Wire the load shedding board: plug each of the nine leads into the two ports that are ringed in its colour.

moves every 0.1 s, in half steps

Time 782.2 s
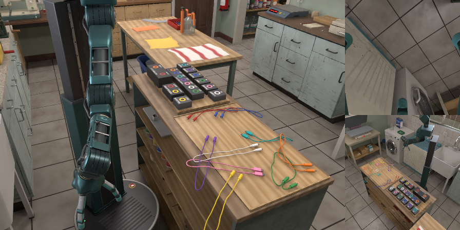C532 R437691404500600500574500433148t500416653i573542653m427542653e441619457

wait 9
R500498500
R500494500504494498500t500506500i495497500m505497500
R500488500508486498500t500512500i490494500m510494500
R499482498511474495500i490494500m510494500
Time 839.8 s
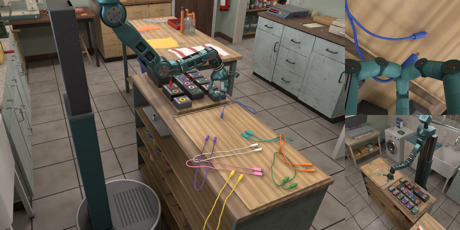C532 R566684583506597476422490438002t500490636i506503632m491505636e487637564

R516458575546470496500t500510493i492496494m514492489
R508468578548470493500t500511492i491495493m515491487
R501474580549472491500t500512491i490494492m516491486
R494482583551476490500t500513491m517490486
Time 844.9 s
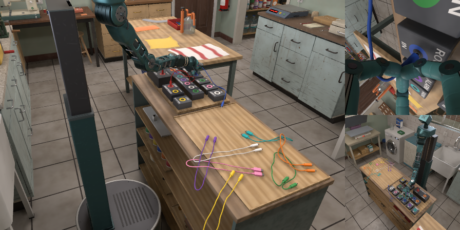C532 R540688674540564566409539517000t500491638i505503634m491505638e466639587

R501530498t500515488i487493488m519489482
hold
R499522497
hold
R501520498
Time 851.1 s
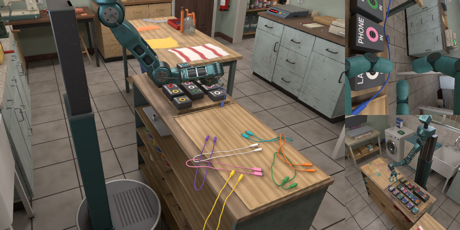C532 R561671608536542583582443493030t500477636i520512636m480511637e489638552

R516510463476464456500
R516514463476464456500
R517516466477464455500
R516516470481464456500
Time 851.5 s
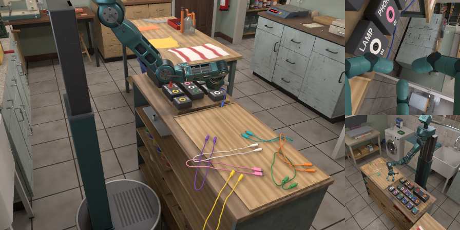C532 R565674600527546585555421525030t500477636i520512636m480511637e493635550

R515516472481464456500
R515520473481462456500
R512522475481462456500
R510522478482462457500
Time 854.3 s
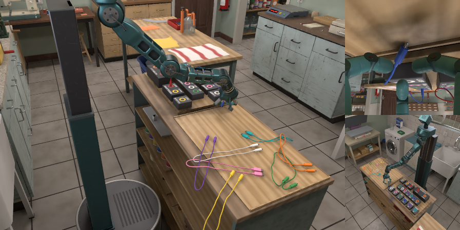C532 R573698590491578562410467529030t500477636i520512636m480511637e498630553

R502512507506486502500
R503510508504486501500
R502510507503486499500
R498506506e537454504
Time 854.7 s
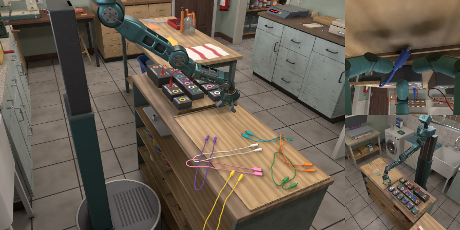C532 R573700592484576563408466519030t500477636i520512636m480511637e508619553

R497506503e514480503
Re504496501
hold
hold
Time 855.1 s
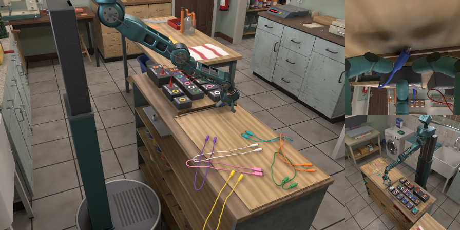C532 R573701592485576563408466519030t500477636i520512636m480511637e509616553

Re490518498
R500498500e480540497
Re474554496
Re475556497
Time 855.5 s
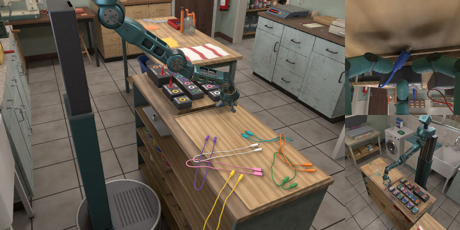C532 R573700592485577562408466519030t500477636i520512636m480511637e505623553

Re480556497
Re486552497
R500500500e488548498
Re493540497
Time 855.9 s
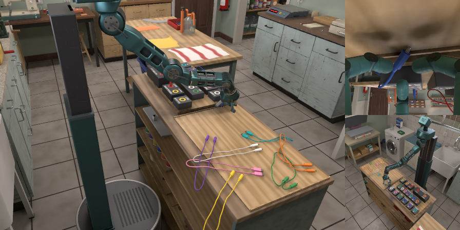C532 R573701592485577562408466519030t500477636i520512636m480511637e501635553

R500500500e496530499
Re498520499
hold
hold
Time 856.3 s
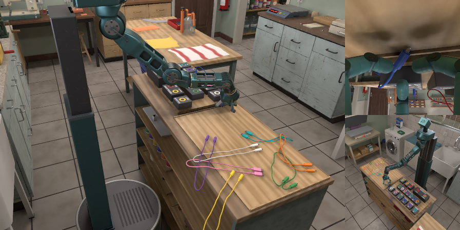C532 R573700592485576563408466519030t500477636i520512636m480511637e500640552

R499512508502500501500
R498522516501498503500
R496520516
R498512510500500500500
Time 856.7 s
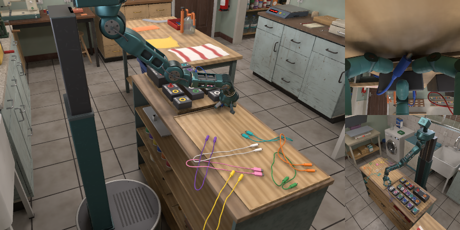C532 R572704594483576563408465518030t500477636i520512636m480511637e502638554

R498506506
hold
hold
Rt500504500i499499501m503498500
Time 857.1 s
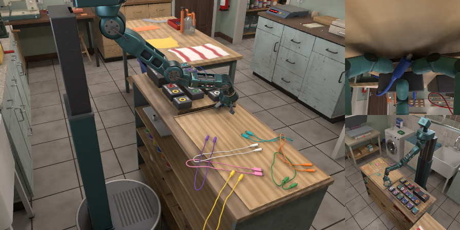C532 R572704595483576563408465518029t500477636i519511635m480511637e502638554

Rt500506500i497498501m505497500
hold
Rt500504500i497498501m505497500
R502502501t500499500i496498501m505497500
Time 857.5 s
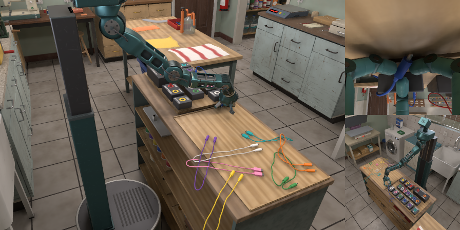C532 R572704595483576563408465518019t500483637i516509636m485508637e502638554

Rm505497500
Ri501501501m505497500
Ri502501500m505497500
Rt500502499i498499499m502499498
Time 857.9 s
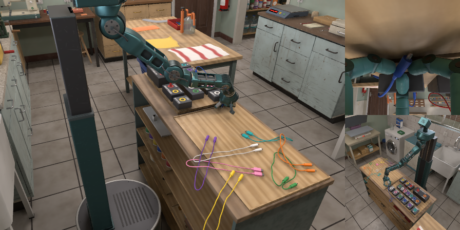C532 R572704595483576563408465518016t500480637i515509636m490506638e502637554

Rt500504498i495497497m503498496
Rt500506497i492495496m504497495
Rm505497496
R500500500t500506497
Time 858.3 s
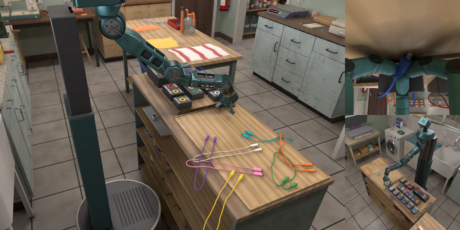C532 R572704595483576563408465518011t500482636i511506634m491505635e502638554

R502494494i497498498
R506488485i497498499
R507482477i498498499
R507478475t500504497i500499500m502498499
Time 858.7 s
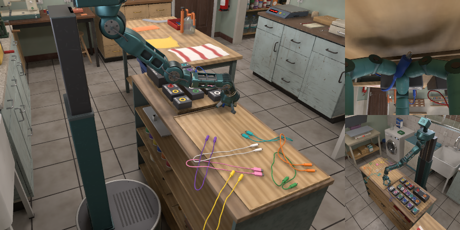C532 R573702592483576563408465518010t500482636i511506635m491505635e502638553

R505486482i500499500m502498499
R502494494i500499500m502498499
Ri499498500m502498499
Ri499498499m502498498
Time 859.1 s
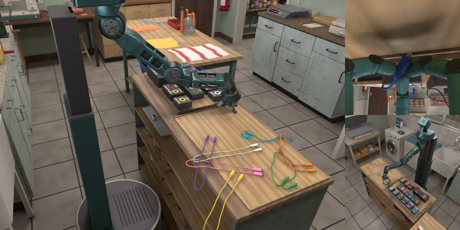C532 R574700590483576563408465518011t500482636i511507635m491505636e502638551

R500494500502500501500i499498499m502498498
R500470500504496506500i499498499m502498498
R499446497505492508500i499498499m501498498
R480454486492488503500t500505497i499498499m501498499
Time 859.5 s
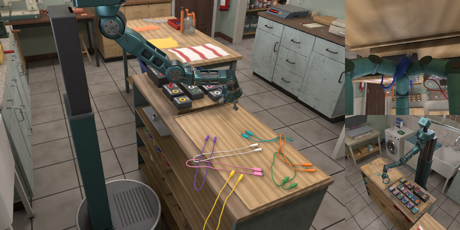C532 R573694590479574564409461514011t500482636i511506635m491505635e504636551

R459478473474486494500i499498499m502497499
R446510468464488488500t500506497i499497499m502497499
R442532467460492482500i498497498m503496497
R440544466457494479500t500506496i498496498m503496497
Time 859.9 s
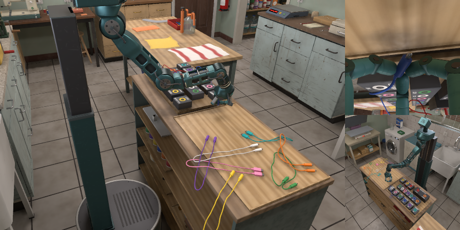C532 R562696582484591539404476516010t500482636i511506635m491505636e492647553

R442544462455496478500i498496498m503496497
R450540451456500481500i498496498m503496497
R459536439460504482500i498496498m503496497
R472530440468506488500i498496498m503496497
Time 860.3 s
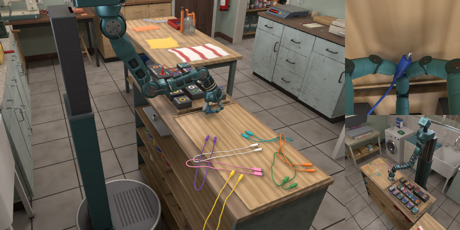C532 R552705569497600509402496521010t500482636i511506635m491505635e474658554

R482522448477506493500t500505497i499497499m502496499
R493514469486504497500i500498500m500497500
R499512491i500498500m500497500
R500508500i500498500m500497499
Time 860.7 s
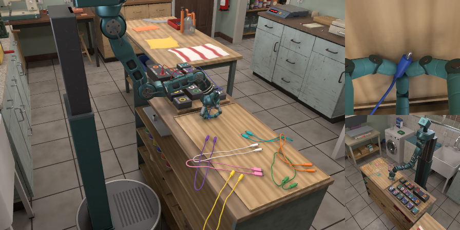C532 R550708564500600500403500524011t500482636i511507636m491505636e470660553

Ri500497499m501497499
Ri500497499m501497499
Ri500497499m501497499
Rt500504497i500498499m500498499
Rt500501499i500499500m500499500
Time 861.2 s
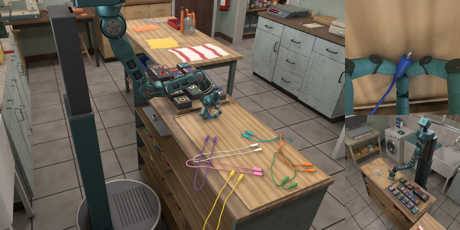C532 R550708564500600500403500524011t500482636i511507636m491505636e470660553

Rt500499500i501500500m499500500
Rt500499500i501501500m499501500
Rt500498500i502501500m498501500
Rt500498500i503502500m497502500
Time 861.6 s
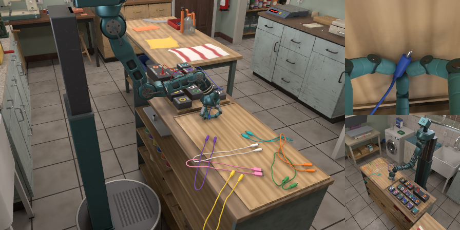C532 R550708564500600500403500524014t500480636i513507636m490506636e470660553

Rt500494500i507504500m493504500
Rt500490500i509505500m489506500
Rt500490501
hold
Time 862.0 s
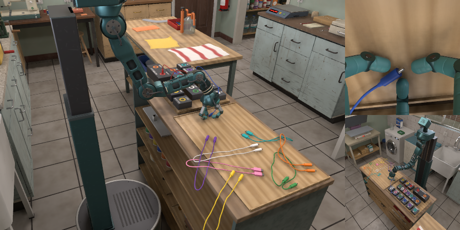C532 R550708564500600500403500524033t500472636i520512636m481511636e470660553

Rt500496500
Rt500498500
Rt500499500
Rt500503500
hold
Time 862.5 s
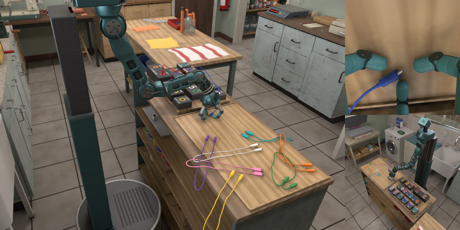C532 R550708564500600500403500524037t500469636i522513636m479512636e470660553

Rt500504500
hold
hold
R500498500
R500490500
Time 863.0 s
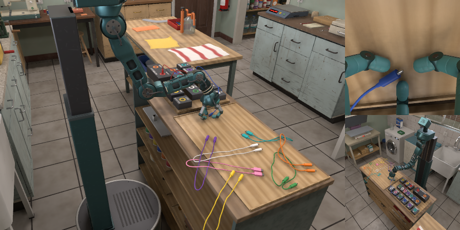C532 R550708564500600500403500524035t500473636i522513636m479512636e470660553

R500476500
R500458500t500502500
R500448500
R500464500
